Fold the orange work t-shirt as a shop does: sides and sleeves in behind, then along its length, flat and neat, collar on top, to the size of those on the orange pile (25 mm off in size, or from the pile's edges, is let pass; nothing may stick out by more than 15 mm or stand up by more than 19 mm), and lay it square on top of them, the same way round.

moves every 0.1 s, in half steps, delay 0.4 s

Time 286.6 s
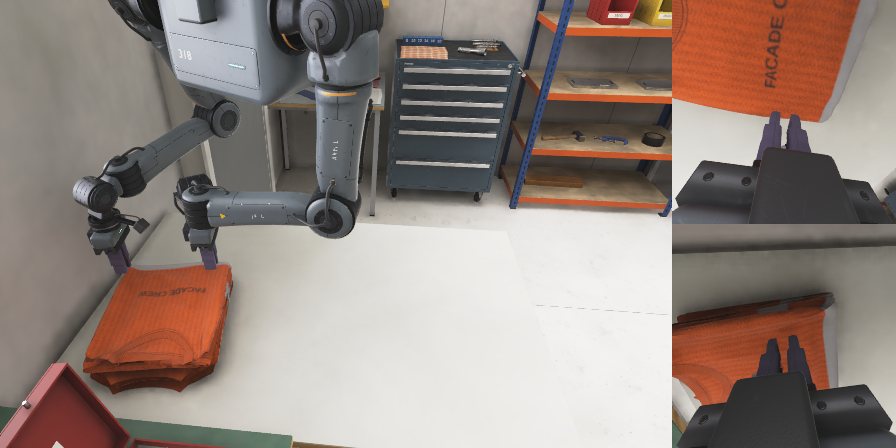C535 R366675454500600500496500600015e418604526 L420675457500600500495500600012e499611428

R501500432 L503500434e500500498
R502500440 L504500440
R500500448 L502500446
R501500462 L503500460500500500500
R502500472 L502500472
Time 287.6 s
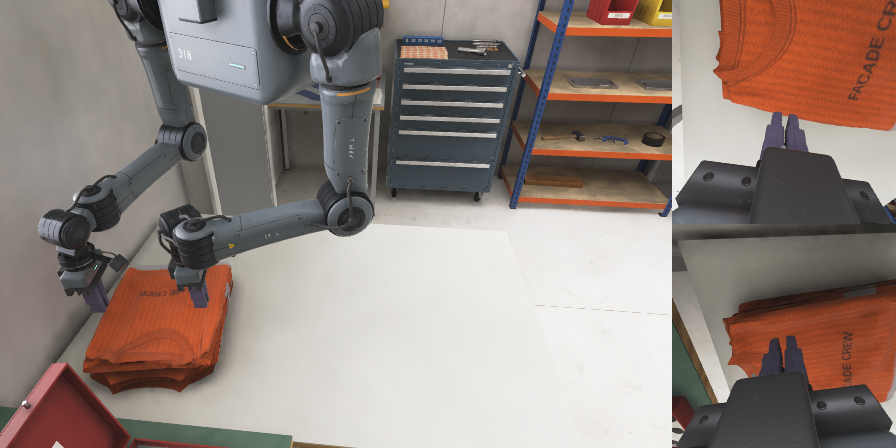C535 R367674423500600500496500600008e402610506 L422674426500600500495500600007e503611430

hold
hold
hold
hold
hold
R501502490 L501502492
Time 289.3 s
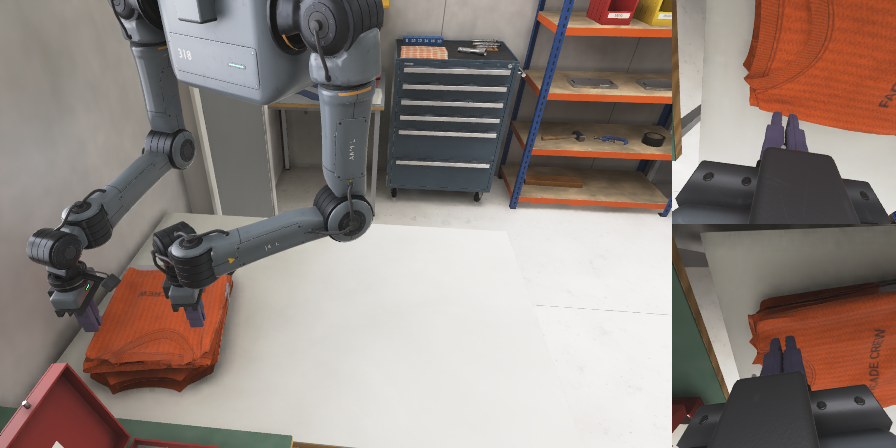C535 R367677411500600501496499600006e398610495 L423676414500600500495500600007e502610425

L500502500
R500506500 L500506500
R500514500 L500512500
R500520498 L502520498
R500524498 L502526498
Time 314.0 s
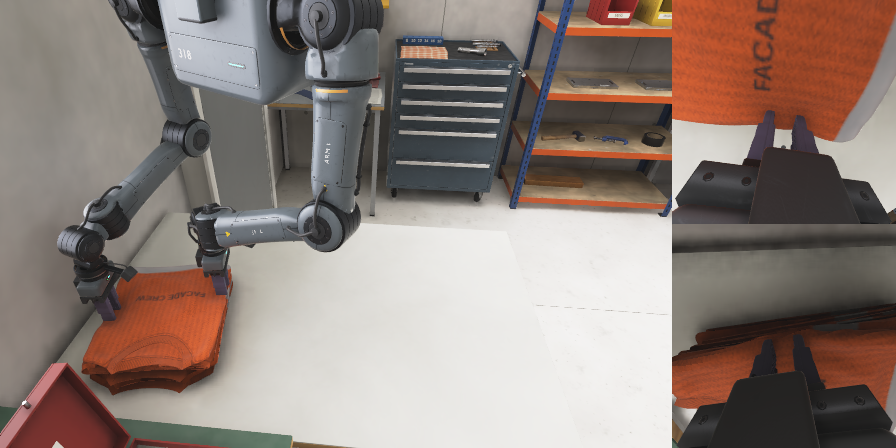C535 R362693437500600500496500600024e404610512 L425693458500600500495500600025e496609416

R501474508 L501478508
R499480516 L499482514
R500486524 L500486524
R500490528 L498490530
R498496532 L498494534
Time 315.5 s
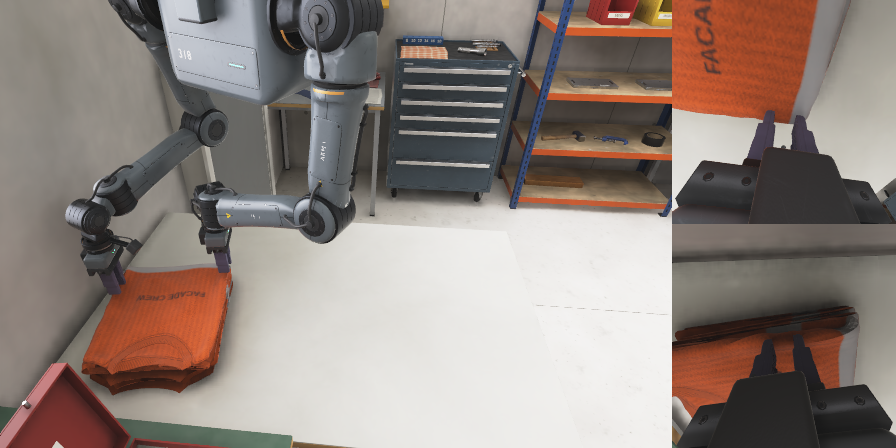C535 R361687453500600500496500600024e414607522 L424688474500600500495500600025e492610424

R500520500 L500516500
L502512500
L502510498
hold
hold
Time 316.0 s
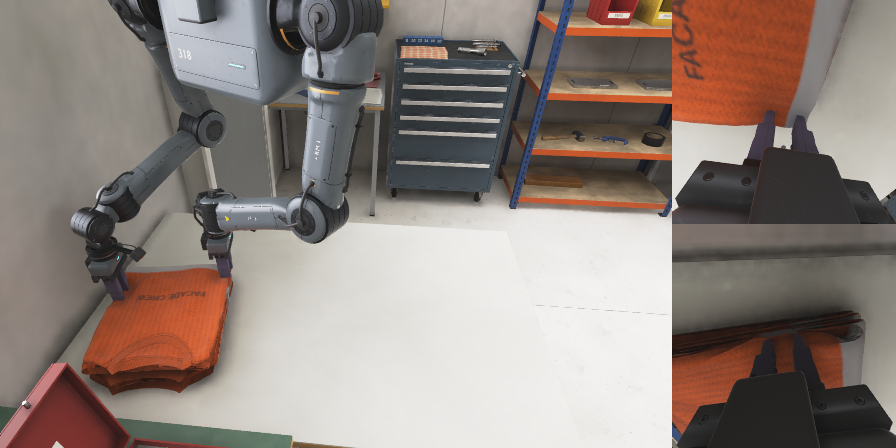C535 R361693454500600500496500600024e412607521 L424693475500600500495500600025e490609423

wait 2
R502492500 L502494498
R502472500 L502478498
R500466502 L502472500
R500468504 L500472502500502500492
R501474510 L496478502
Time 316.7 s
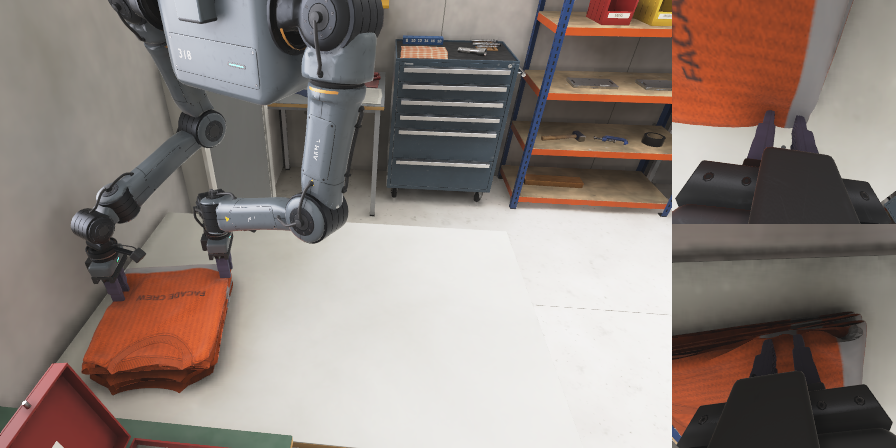C535 R361692454500600500496500600024e413607521 L424693474500600500495500600025e490610423

R499478516 L492484503500500500489
R498484524 L486486505
R498490530 L484490507500500500496
R500496534 L482496507
R500500534 L482500507
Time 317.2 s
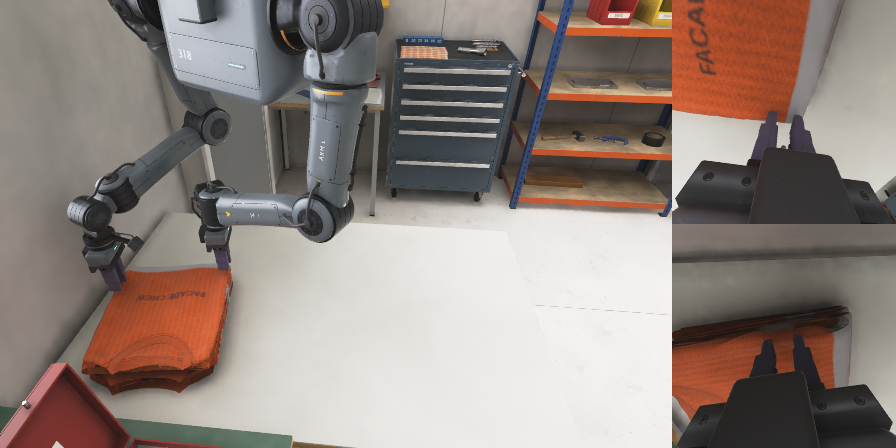C535 R361684456500600500496500600024e417606523 L423686475500600500495500600014e493610425

R498504534 L482504507
R498510532 L482508507
R500516528 L484512505
R500520524 L488516503
R499522514 L492518503
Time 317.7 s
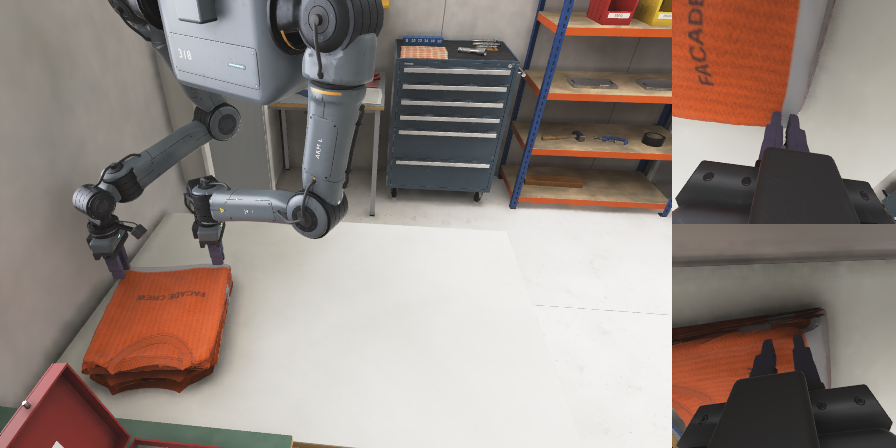C535 R361683465500600500496500600024e423603525 L419685477500600500495500600009e489610427

R499526508 L496520502
R498526502 L500522500e481496493
R500526500 L500522500500500500497e483496493
R500524498 L500520500
R502520500 L502518500
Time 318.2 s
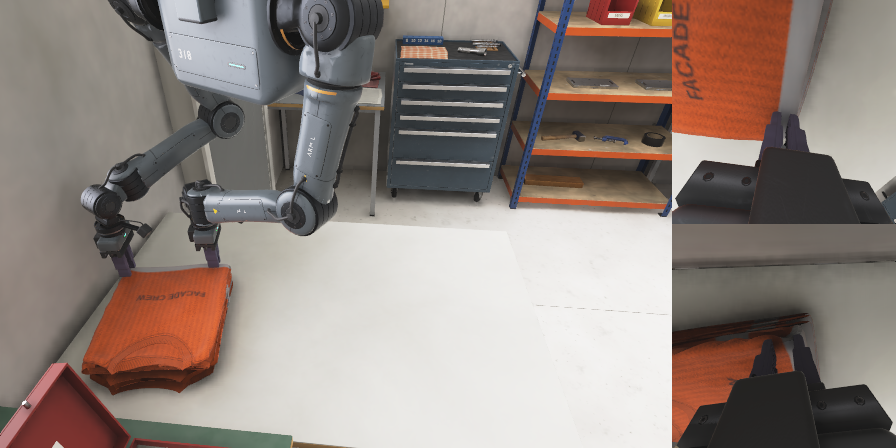C535 R360689470500600500496500600024e424603526 L416690478500600500495500600009e484609428

R502514502 L502512500500500500505
L504510498
hold
R502508502
R502492502500500500500 L506506496
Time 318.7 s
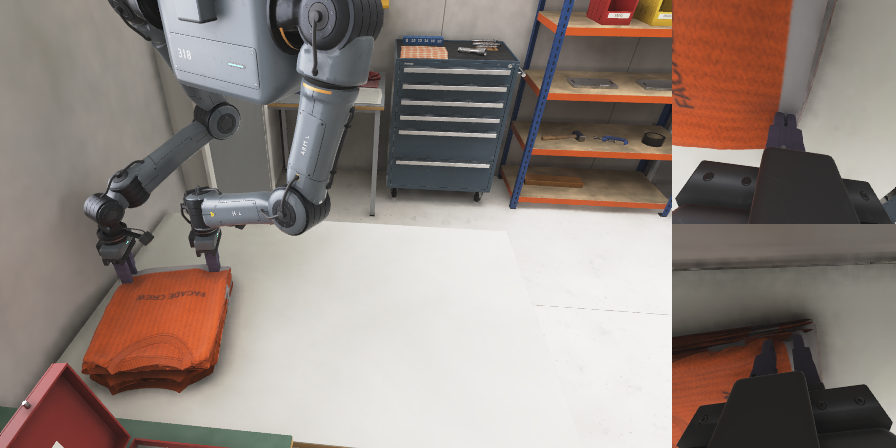C535 R360693470500600500496500600024e421603526 L415693478500600500495500600002e481608427

R502476502 L506504498
R502470502 L504502498
R502470500500500500492 L504498496
R506476502 L504496496
R508480503500500500489 L504492498
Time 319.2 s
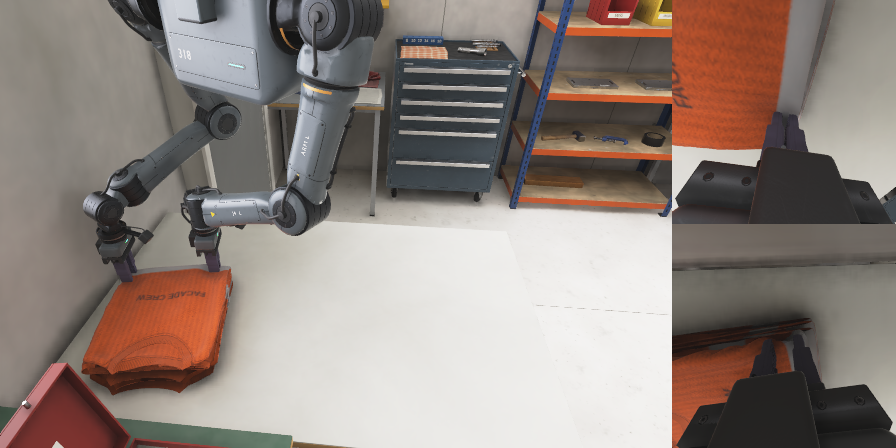C535 R360691470500600500495500600024e423603526 L415693478499600500495500600007e481608427

R512486505 L502488500
R515490507500500500490 L502486500
R515494507 L500486500
R517500509 L500484500
R517506509 L500484500
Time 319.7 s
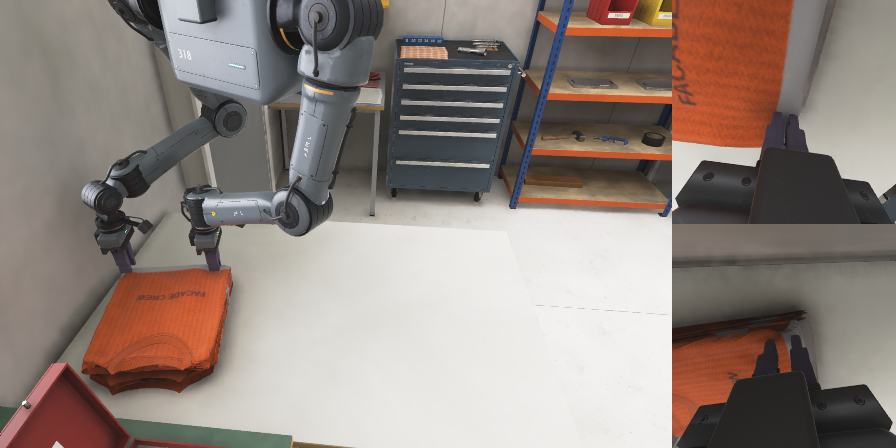C535 R362685471500600500495500600013e427601527 L416691478500600500495500600008e483609427

R515510507 L502484500
R513514507e493496519 L500482500
R510518505e489498517 L500484500
R506520504e493500509 L500484502
R504522502 L502484500
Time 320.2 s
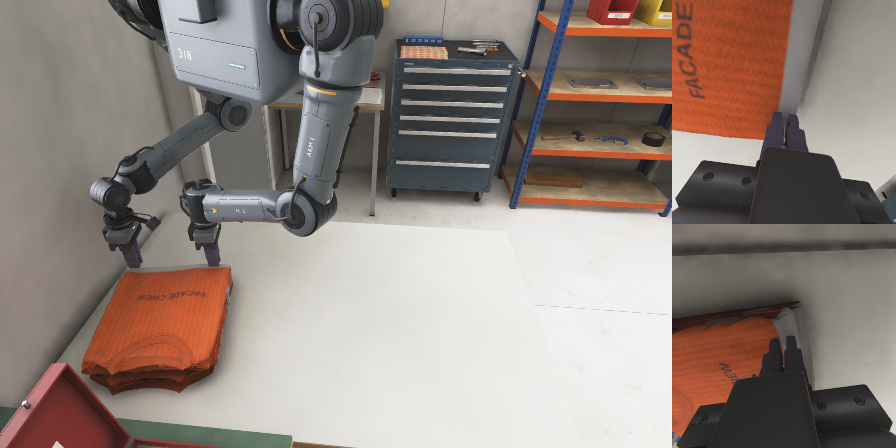C535 R366685473500600500495500600008e429599531 L416687478500600500495500600008e485609428

R502524500 L500484500
R500524500 L500484500
R498522500 L500484500
R500520500 L500486500
R502514500 L500488500
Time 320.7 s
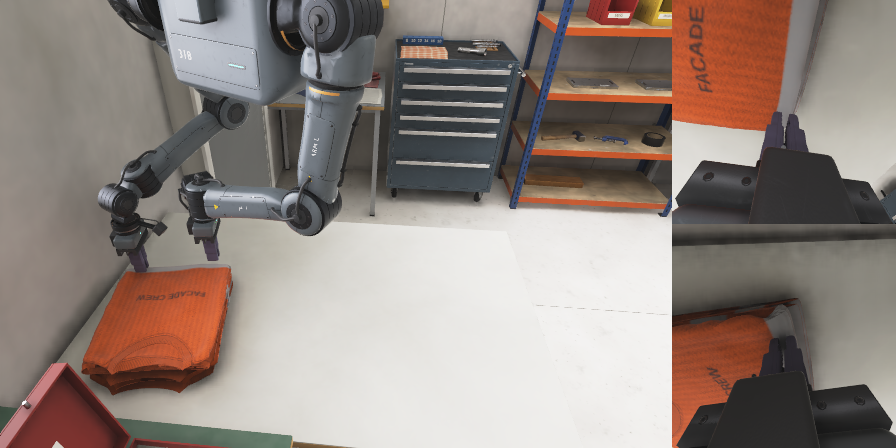C535 R368691474500600500495500600008e426599533 L416682478500600500495500600008e487610429

L502488502
L502490500
L500492498
L500494498
L500494500
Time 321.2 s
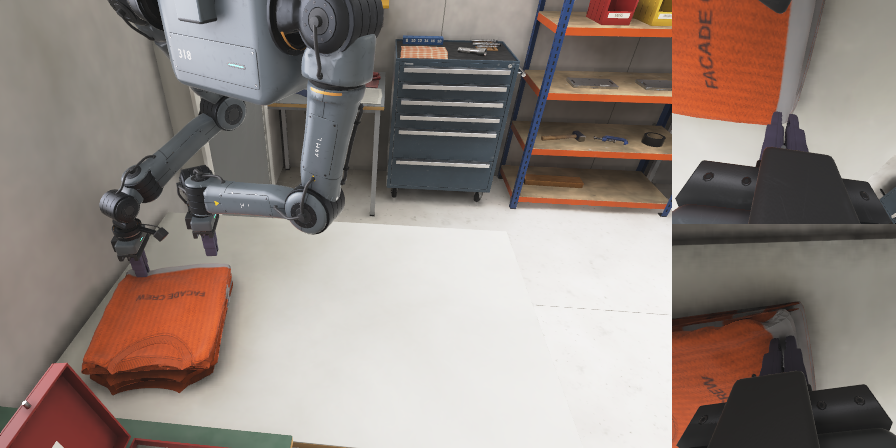C535 R368693474500600500495500600007e425600533 L416678478500600500495500600008e489610431

hold
hold
L502500500
hold
hold
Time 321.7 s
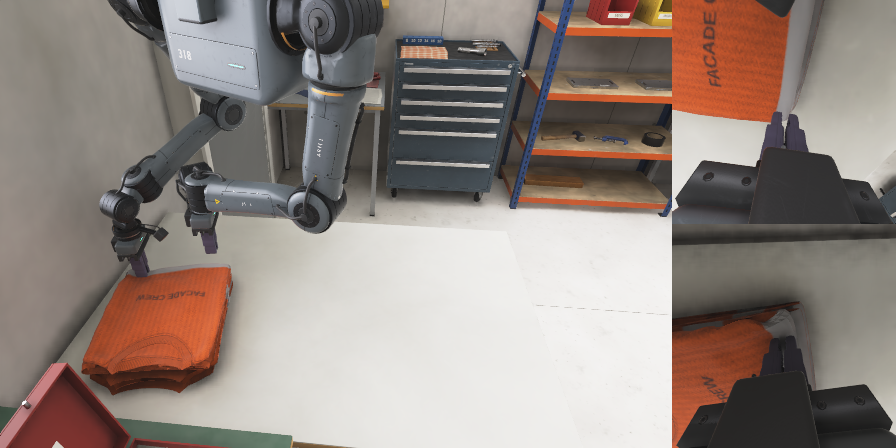C535 R368693474500600500495500600007e425600533 L416676478500600500495500600008e490610432

hold
R502500502 L502498500
R502488502 L502496500
R500474504 L502494500
R498458502 L502492500
R498450502 L502492500
R500448500 L502492500
R498448502 L502492500
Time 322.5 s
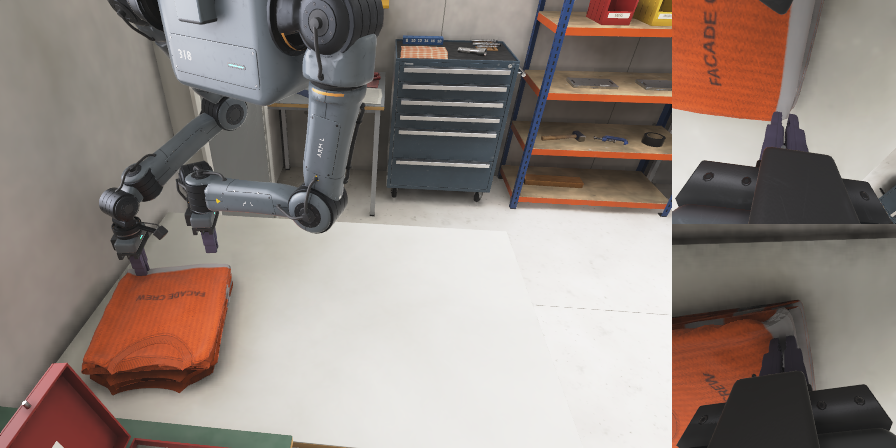C535 R368690474500600500495500600008e426600533 L417676478500600500495500600008e490610432

R498454500 L502492500
R498464500 L502494500
R500474500 L502496500
R500488502
hold
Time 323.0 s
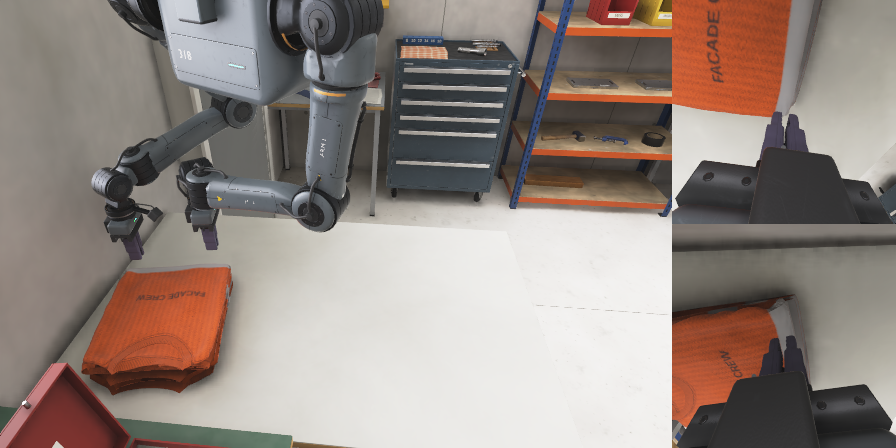C535 R367676475500600500495500600008e434597531 L417673478500600500495500600008e492610433

hold
hold
R499500490 L499500490
R501498480 L501498480
R502496468 L502496470
R503496462 L502498464
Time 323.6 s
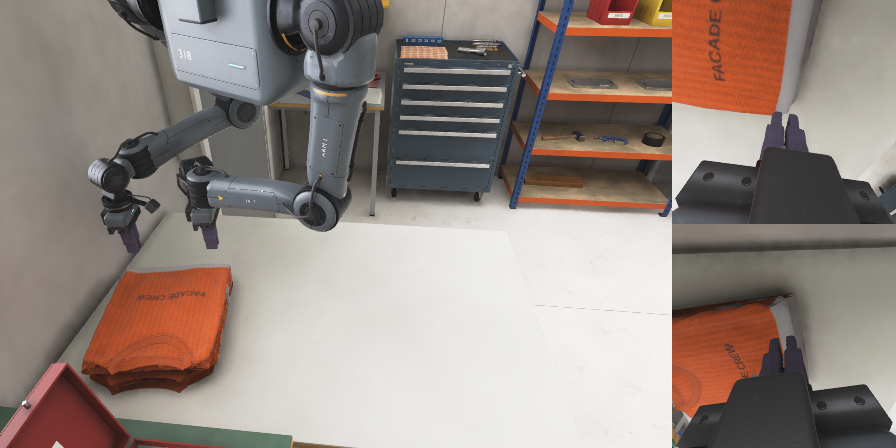C535 R367673475500600500495500600008e436597529 L417673478500600500495500600008e492610433

R501496460 L501498460
R499498460 L501496460
R502498468 L502496468
R502498478 L502498478
R501498488 L501500488
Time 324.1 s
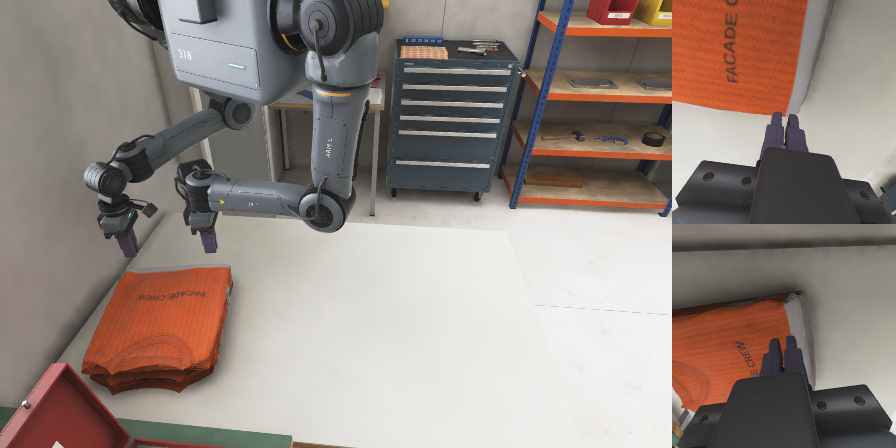C535 R368672467500600500495500600008e428600530 L418672471500600500495500600008e496611432

R500500496
hold
hold
R500492494500500500511 L500492494500500500511
R501484486500500500531 L501484486500500500532
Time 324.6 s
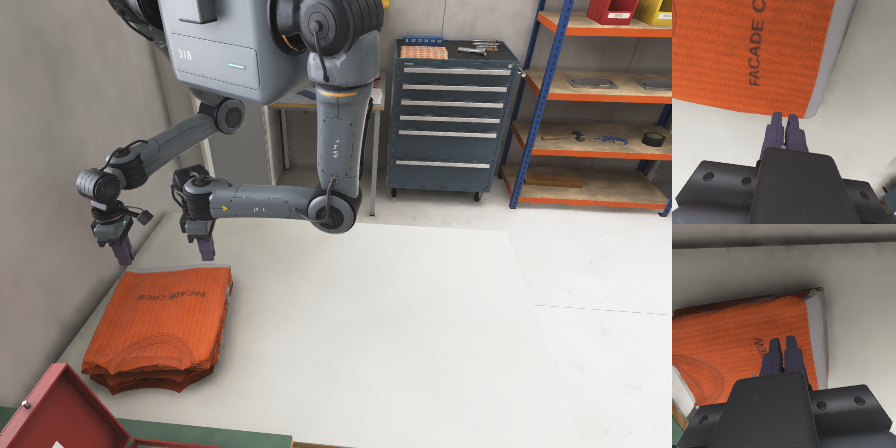C535 R368671461500600500495500600008e424602529 L418672464500600500495500600008e498611432

R500476478 L505476480
R500472474500500500540 L506472474500500500540
R502466470500500500540 L506466468500500500539
R502464468500500500540 L506464464500500500540
R500466468500500500535 L506466468498500500531
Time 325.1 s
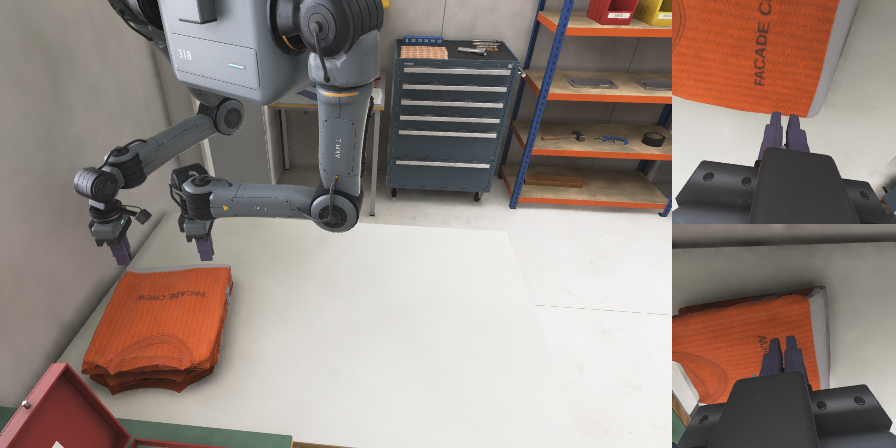C535 R368668458500600500495500600020e423602528 L419668461500600500495500600025e500611434

R502468470500500500531 L506468472498500498527e506494534
R500474476 L504474476e502494532
R501482486 L503484484500500500500e501496520
R501492492 L501492490
hold
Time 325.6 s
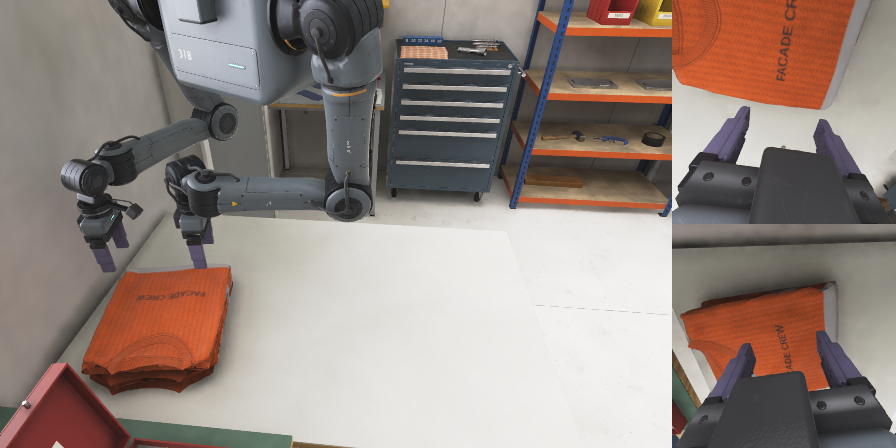C535 R368659449500600500496500600092e419605524 L420659452500600500496500600094e505610443

hold
hold
R500500500
Le507502485
Le512504473
Le512504471
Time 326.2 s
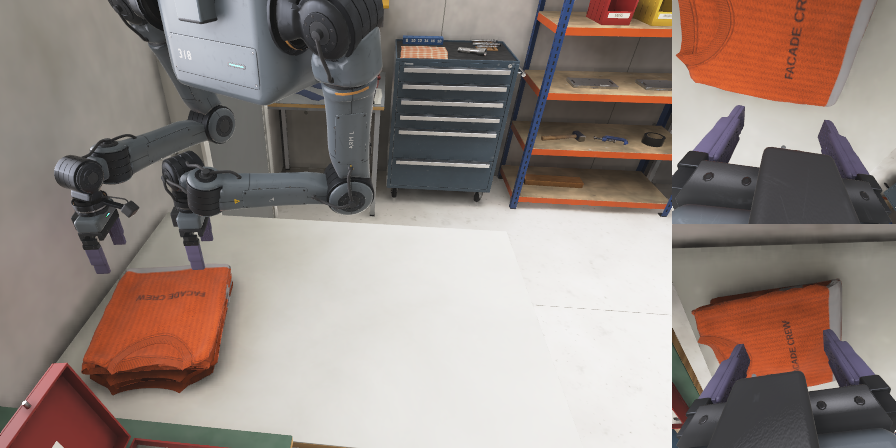C535 R369657447500600500495500600094e418605523 L421656450500600500496500600094e505609446

Le510504471
Le510502471
R500498498 L502498498e508502475
R501496488 L503496488
R504490474 L504492476
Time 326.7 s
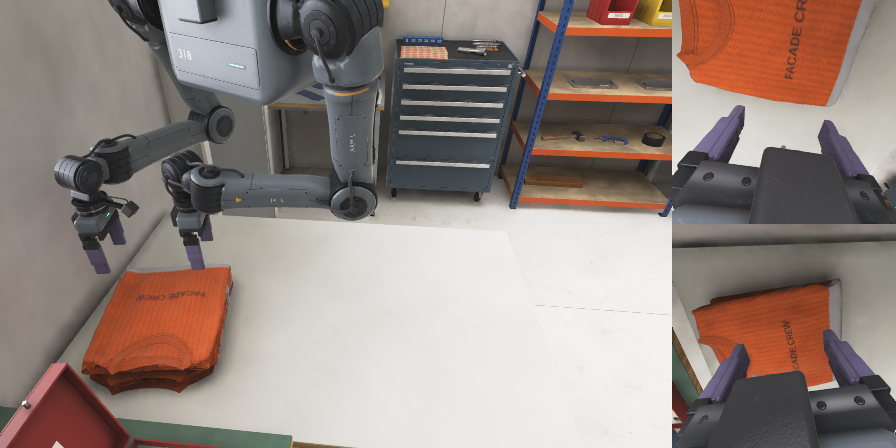C535 R369657447500600500495500600094e418605523 L421656450500600500496500600094e508610440

R505486462 L507486461
R507484451 L511484451
R509482449 L510482447
R509482451 L509482451
R507486461 L505486462e499496520
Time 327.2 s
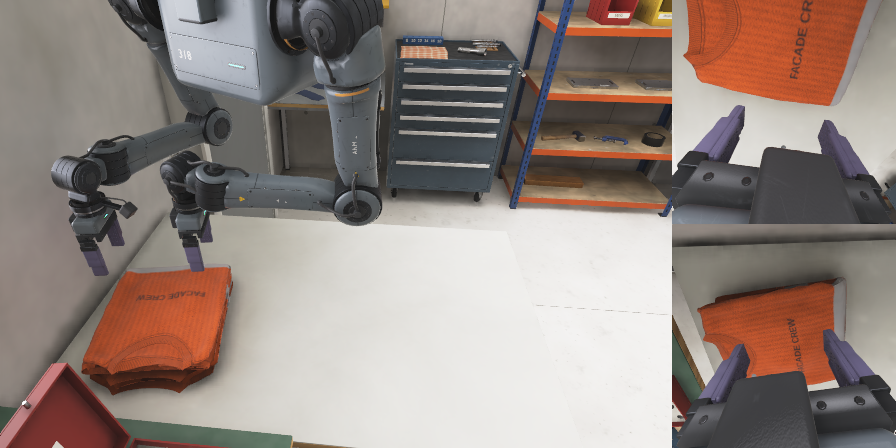C535 R369655442500600500496500600094e415607519 L422655445500600500496500600094e510610438

R504490472 L504490474e494496522
R501494486 L503496488
L502498496
hold
hold
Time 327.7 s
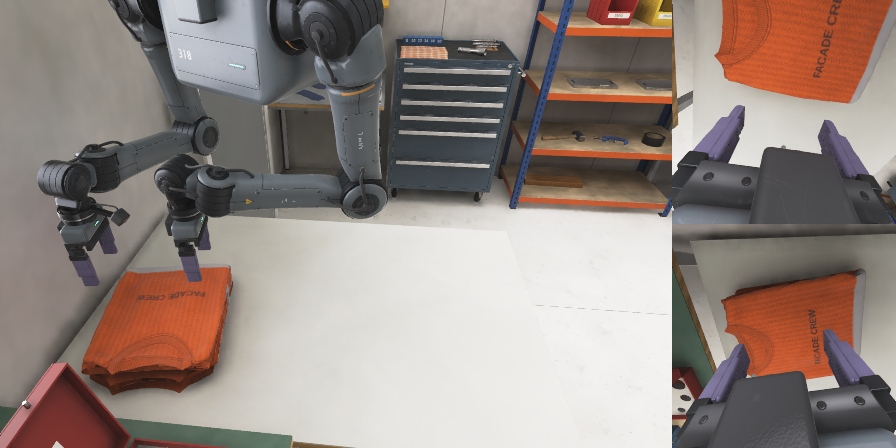C535 R371650430500600500496500600094e409609511 L424650433500600500496500600094e511609444

hold
hold
hold
hold
hold
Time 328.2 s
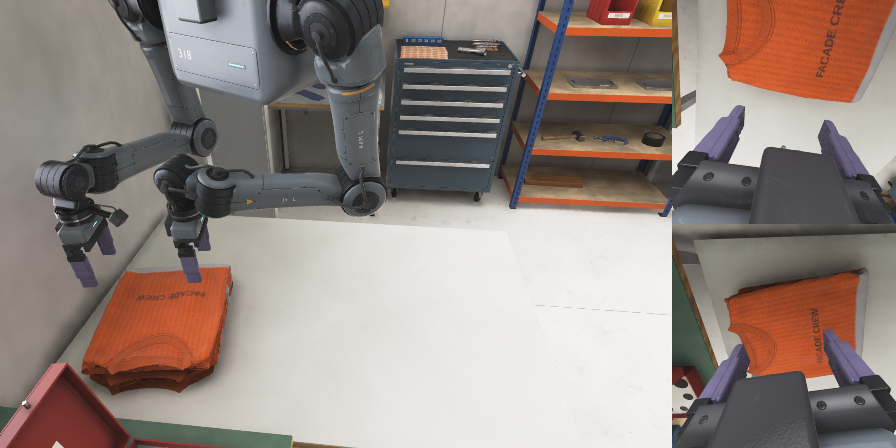C535 R371650430500600500495500600094e409609511 L424650433500600500496500600094e511609444

hold
hold
hold
hold
hold
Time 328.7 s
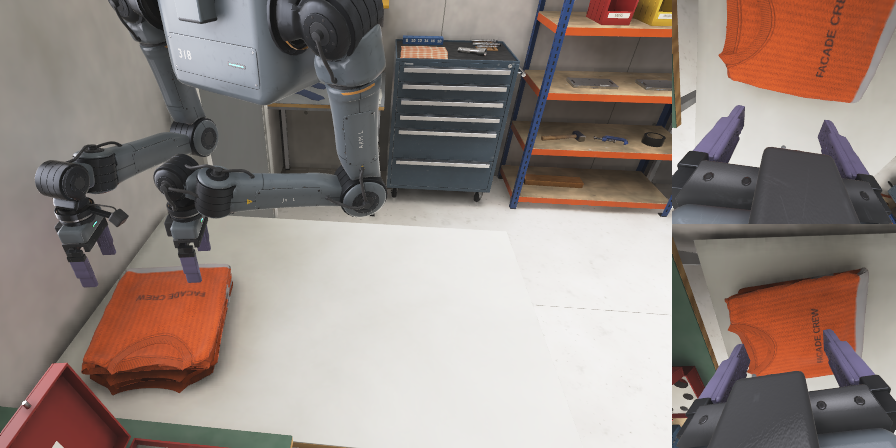C535 R371650430500600500495500600094e409609511 L424650433500600500496500600094e511609444

done
